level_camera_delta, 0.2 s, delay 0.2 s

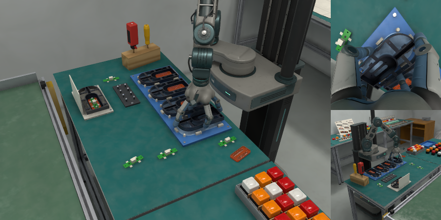R 121 823 996, 0 100 0, -44 0 90, 92, tips 0 -55 157, 100 0 154, 0 57 157, -100 0 154. Base. Camera 1675, -1 62 78, 100 1 0

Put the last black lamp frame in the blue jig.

R500518500499501500484t500513498i497500501m500477496r502500501 B500500500
